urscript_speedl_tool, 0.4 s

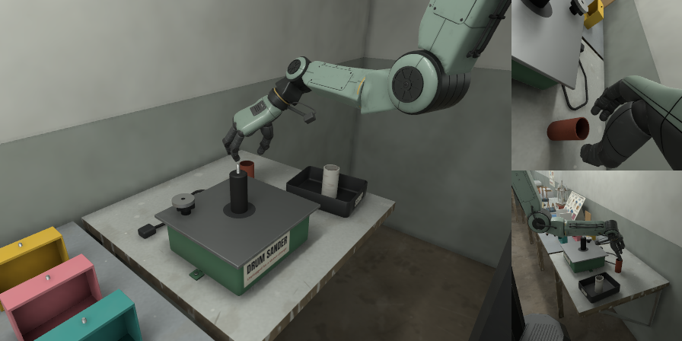R -22 374 900, -14 91 38, -94 0 -35, 55, tips 19 19 149, 31 93 150, 8 94 150, -13 48 79. Base. Camera 404, 0 43 90, 100 0 0

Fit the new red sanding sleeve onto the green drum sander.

speedl(in_tool([0.037, 0.017, 0.077, 0.00, 0.00, 0.00]), a=5)
rq_move(153)
set_thumb([0.002, 0.018, -0.003])
set_index([0.000, -0.010, -0.003])
set_middle([0.000, -0.009, -0.002])
set_ring([0.000, 0.000, -0.003])
set_base([0.000, 0.000, 0.000])
